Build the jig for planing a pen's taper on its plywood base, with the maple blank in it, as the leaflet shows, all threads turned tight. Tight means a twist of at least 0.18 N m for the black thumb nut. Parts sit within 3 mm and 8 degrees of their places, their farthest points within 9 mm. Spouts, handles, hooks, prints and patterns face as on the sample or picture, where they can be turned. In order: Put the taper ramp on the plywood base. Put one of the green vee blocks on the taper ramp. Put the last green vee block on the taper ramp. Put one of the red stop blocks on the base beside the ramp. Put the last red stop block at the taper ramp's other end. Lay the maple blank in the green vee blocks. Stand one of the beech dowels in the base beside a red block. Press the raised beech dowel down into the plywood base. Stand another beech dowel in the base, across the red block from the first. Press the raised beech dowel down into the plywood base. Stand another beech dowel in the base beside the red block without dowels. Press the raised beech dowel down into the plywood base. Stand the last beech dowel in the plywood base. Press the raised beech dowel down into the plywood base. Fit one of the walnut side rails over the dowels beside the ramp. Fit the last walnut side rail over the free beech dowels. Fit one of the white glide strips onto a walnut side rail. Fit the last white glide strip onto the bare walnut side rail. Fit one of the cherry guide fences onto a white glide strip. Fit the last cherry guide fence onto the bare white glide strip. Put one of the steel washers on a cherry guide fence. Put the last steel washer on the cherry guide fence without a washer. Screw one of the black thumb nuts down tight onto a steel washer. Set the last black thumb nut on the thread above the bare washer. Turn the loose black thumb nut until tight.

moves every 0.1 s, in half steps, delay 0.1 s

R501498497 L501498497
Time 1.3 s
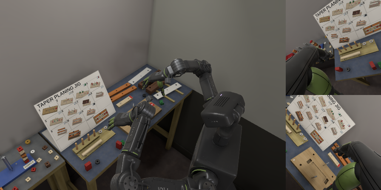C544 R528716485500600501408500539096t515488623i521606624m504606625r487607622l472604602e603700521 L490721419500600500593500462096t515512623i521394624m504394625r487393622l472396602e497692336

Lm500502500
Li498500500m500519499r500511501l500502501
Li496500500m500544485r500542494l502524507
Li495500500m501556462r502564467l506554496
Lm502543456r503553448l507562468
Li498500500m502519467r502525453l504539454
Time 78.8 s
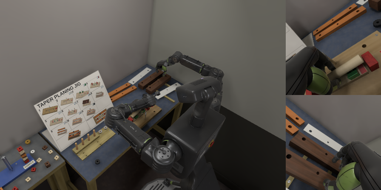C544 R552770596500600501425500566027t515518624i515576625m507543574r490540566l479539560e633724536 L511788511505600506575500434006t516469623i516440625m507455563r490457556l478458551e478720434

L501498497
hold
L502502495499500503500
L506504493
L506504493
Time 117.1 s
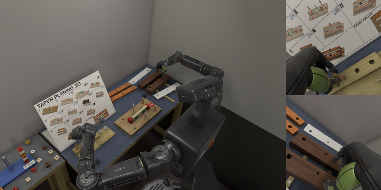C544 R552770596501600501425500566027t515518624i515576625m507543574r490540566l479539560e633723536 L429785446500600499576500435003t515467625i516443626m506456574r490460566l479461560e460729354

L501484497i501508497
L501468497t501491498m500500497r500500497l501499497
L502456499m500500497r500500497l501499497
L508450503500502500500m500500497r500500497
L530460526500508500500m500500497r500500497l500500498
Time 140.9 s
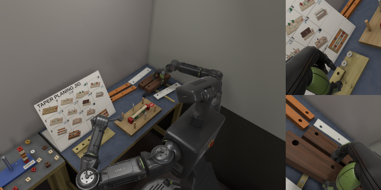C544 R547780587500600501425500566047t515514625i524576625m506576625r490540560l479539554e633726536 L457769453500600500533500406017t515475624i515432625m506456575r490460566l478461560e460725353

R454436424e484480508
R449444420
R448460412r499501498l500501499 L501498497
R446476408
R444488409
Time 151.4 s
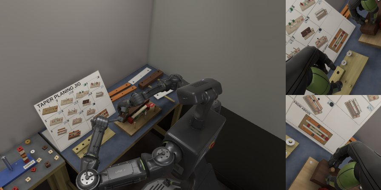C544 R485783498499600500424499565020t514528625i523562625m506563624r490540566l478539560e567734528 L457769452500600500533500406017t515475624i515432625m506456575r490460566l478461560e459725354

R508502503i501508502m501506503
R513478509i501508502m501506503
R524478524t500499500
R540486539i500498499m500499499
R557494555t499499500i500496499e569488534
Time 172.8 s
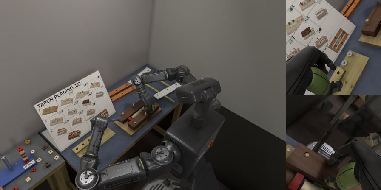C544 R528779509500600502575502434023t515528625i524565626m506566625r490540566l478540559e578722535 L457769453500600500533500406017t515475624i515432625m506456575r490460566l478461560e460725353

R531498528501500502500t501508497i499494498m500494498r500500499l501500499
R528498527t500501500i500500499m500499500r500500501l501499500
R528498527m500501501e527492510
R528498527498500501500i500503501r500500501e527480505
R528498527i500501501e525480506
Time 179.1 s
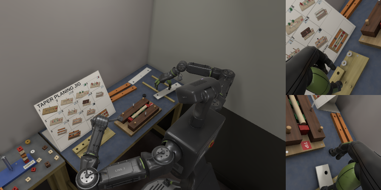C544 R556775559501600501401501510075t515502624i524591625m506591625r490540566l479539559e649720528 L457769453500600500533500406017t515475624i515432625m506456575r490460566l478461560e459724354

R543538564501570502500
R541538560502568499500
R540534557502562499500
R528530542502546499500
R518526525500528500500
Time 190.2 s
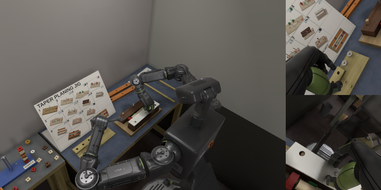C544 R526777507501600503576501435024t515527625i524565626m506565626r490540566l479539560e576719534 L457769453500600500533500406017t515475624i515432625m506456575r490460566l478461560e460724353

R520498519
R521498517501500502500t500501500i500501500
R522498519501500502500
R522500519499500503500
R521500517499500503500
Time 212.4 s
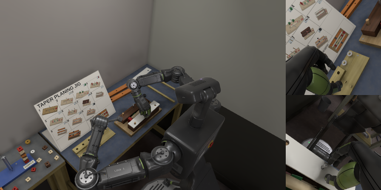C544 R521779500496600503575505434022t516529625i524565625m506567627r490540566l479539559e573721533 L457769453500600500533500406017t515475624i515432625m506456575r490460566l478461560e459724353

R512512512m500499499
R507510506
R507508501
R509508500t500499499
R510510502i500501501
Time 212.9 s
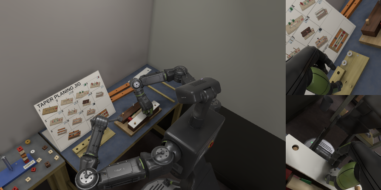C544 R523781502496600504575505434023t515527625i523565624m506566625r490540566l479539559e575722534 L457769452500600500533500406017t515475624i515432625m506456575r490460566l478461560e460724353

R508516503t500501499
R506518504i501503502e500502500
Ri501504502
Rt501504500i501505502
R504518505i501506502
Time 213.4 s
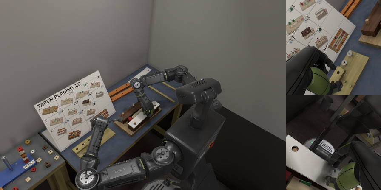C544 R524781502496600504575505434024t514525624i523562624m506566625r490540566l479539559e575721534 L457769452500600500533500406017t515475624i515432625m506456575r490460566l478461560e459724354

Rt501504500i502507502
R504512503t501504499i501502501m500499500
R502498504t501510498i500498500m500496499r500500498l500500499
R506488508t502515496i500494499m500493498r500500497l500500497
R517486518498500501500t501513496i499493498m500493497
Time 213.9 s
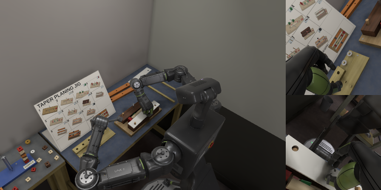C544 R524780502497600504575505434019t515530624i523564625m506565625r490540566l479539559e575721533 L457769453500600500533500405017t515475624i515432625m506456575r490460566l478461560e459724354

R530488530497500499500t499494502i500503501m500502501r500500502l500500501
R531490534r500500502l500500502
R520494519r500500502
R507498506t500496501l500500501
hold
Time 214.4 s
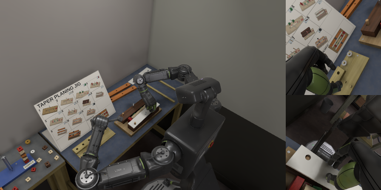C544 R529778509497600503575504434019t515530624i523564626m506564625r490540566l478539559e581720536 L457769453500600500533500406017t515475624i515432625m506456575r490460566l478461560e460724353

R502498499
R507496506
R514494516499500498500
R522498523
R526504528
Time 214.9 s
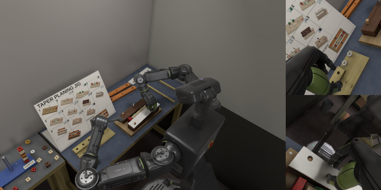C544 R531778511498600502575503434020t515529625i523564626m506564625r490540566l478539559e583720537 L457769453500600500533500406017t515475624i515432625m506456575r490460566l478461560e460724353

R521510521
R511516508
R503522501
R503530501i501501500
R501534502
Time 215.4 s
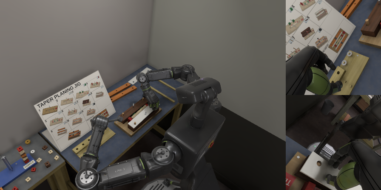C544 R534779514498600503575503434020t515529625i523563625m506564625r490540566l478539559e586721537 L457769452500600500533500406017t515475624i515432625m506456575r490460566l478461560e459724353

hold
hold
hold
R505504497
R506514499
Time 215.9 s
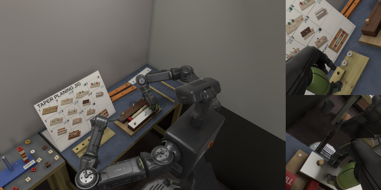C544 R534783515499600502575503434020t515529625i524564625m506564625r490540566l478539559e585723537 L457769453500600500533500405017t515475624i515432625m506456575r490460566l478461560e459724353

R505522502i500502500
R504518503
R504518503
Rt501501499i501502501
hold
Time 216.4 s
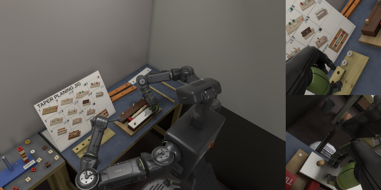C544 R534784515498600502575503434020t515529624i524564625m506564625r490540566l478539559e586724537 L457769452500600500533500406017t515475624i515432625m506456575r490460566l478461560e459724354

R503514501t501494500i501510502m500508501
R503494501t501488500i500515501m500513501e500492500
R504472503t501486500i500518501m500515501e501478502
R505454502500502500500t500493500i500510500m500508500
R507452506500508500500t499499500i500499499m500500499
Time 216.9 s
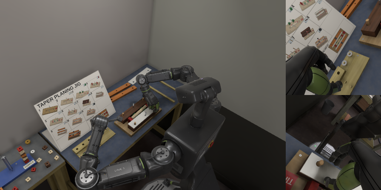C544 R534782515499600502575502434041t516520624i524576626m506575626r490540566l478539559e586722537 L457769453500600500533500405017t515475624i515432625m506456575r490460566l478461560e459724354

R506464526501530502500i500495500m500497500
R506478550500554500500t499502500m500497500
R508484565498566501500
R509486566498568501500i500499500e545496508
R509484566500568500500e545494506
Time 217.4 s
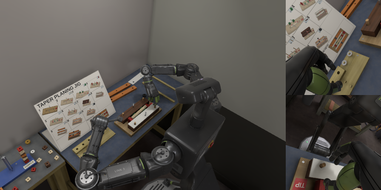C544 R535773527499600502541502409041t515519624i524575626m506575625r490540566l478539559e597719540 L457769453500600500533500406017t515475624i515432625m506456575r490460566l478461560e460724353

R509482566500568500500e544496504
R508486565500568500500e543498502
R509490566500568500500e542500500
R509492566500568500500e541502498
R508496565500568500500e535498499
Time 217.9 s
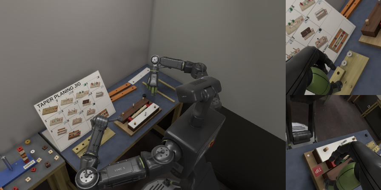C544 R537770546501600501477502403041t515519624i524574626m506575625r490540566l478539559e608718540 L457769453500600500533500406017t515475624i515432625m506456575r490460566l478461560e460723353

R508496565503568501500
R508496565503568501500
R508498565500568500500
R508498565500568500500
R508498565501568502500
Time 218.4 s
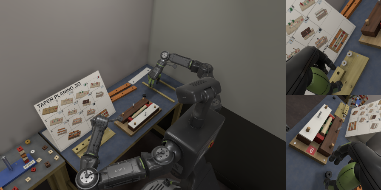C544 R540770565502600501422502438041t515519624i524574626m506575625r490540566l478539559e618719540 L457769453500600500533500406017t515475624i515432625m506456575r490460566l478461560e460724353

R508498565501570502500e525496497 L501498497
R507498563501568502500e519492498
R507496563502568499500e514492498
R507498563502568499500e510494498
R506498565503570501500e505488497
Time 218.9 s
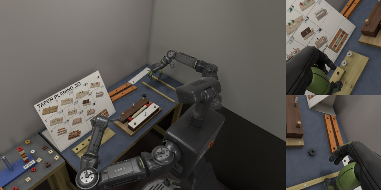C544 R541770583502600500400502499041t515519624i524574626m506575625r490540566l478539559e623717539 L457769453500600500533500405017t515475624i515432625m506456575r490460566l478461560e460723353

R508498565503568501500
R507494563500568500500
R506496561500566500500
R504498556502560499500
R502496543502548499500
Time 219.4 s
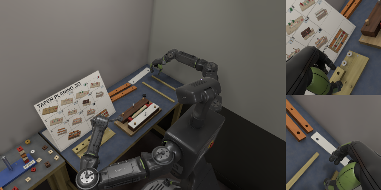C544 R543770600501600500416501555041t515519624i524574626m506575625r490540566l478539559e622715539 L457769453500600500533500406017t515475624i515432625m506456575r490460566l478461560e460724353

R503496530502534499500
R503498512502518499500
hold
R501496497
hold
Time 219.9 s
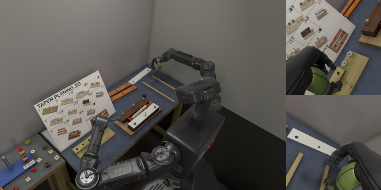C544 R544769607501600501434500575041t515519624i524574626m506575625r490540566l478539559e618713539 L457769453500600500533500406017t515475624i515432625m506456575r490460566l478461560e460724353

B500499501
B502492508
B506479521
B510465534
B514456543
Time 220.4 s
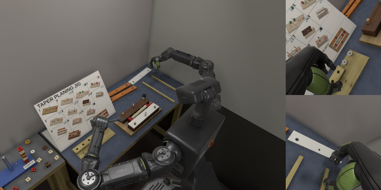C544 R537768610501600502431499572041t515519624i524574626m506574625r490540566l478539559e614714549 L457769452500600501537501407017t515475624i515432625m506456575r490460566l478461560e467724355

B515453547
B514455544
B511463536
B507477524
B503491510
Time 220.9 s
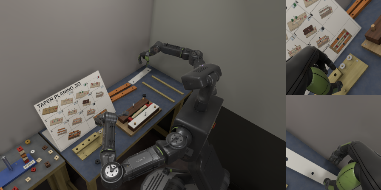C544 R517770627501600501420500560041t515519624i524574626m506574625r490540566l478539559e602713574 L463769458499600499551500414017t515475624i515432625m506456575r490460566l478461560e486724359

hold
hold
hold
hold
hold
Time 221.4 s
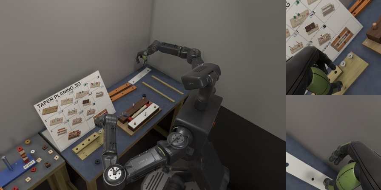C544 R515769625501600502420500560041t515519624i524574626m506574625r490540566l478539559e601713574 L462769455500600500552500414017t515475624i515432625m506456575r490460566l478461560e485724359

hold
hold
hold
hold
Rt500497501i499505501m500496498
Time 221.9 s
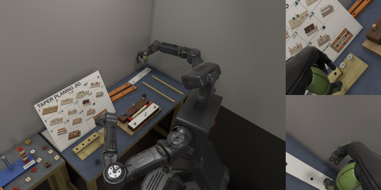C544 R515769625501600501420500560041t515519624i524574626m506574625r490540566l478539559e602713574 L462769456500600500552500414017t515475624i515432625m506456575r490460566l478461560e485724360

Rt500487502i497515502m499483487
Rt500477501i495525500m499470467
Rt501473498i495525497m500475458
Ri494516496m501487464
Rm501498484
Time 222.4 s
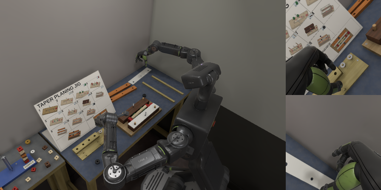C544 R515769626501600501420500560063t515494625i519601625m505544588r490540566l478539559e602713574 L462769456500600500552500414017t515475624i515432625m506456575r490460566l478461560e485724360

Rt500496499m501499494
Ri499501500m500500496
hold
R501502497t500511502i500485502m500500498
R500516500499500498500t500512501i500487501
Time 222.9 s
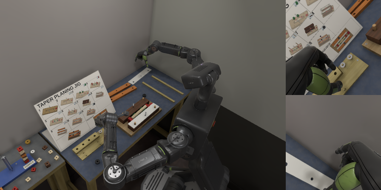C544 R515769625501600501420500560072t515488623i515606624m506544574r490540566l478539559e602714574 L462769456500600500552500414017t515475624i515432625m506456575r490460566l478461560e485724360

R498534501t500513501i500488501
R500554500t500509497i500492494
R502570499500500500500t500507496i500494494
R502574499t500505494i500496493
R502566499500500500500t500504499i500500501
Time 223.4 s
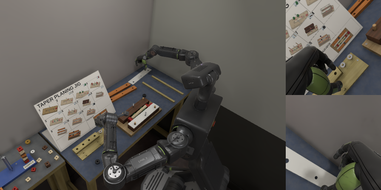C544 R515784626502600500419501559044t515506622i515586620m506543575r490540566l478539559e598720574 L462769456500600500552500414017t515475624i515432625m506456575r490460566l478461560e485724360

R501550497t500499501i500501501
R498530496t500501497i500500499
R501512497t500505497i500495498m500500499
Rt500511496i501490498m500500497r500500497l501500498
Rt500499498i500501499m499500500r500500501l501500500
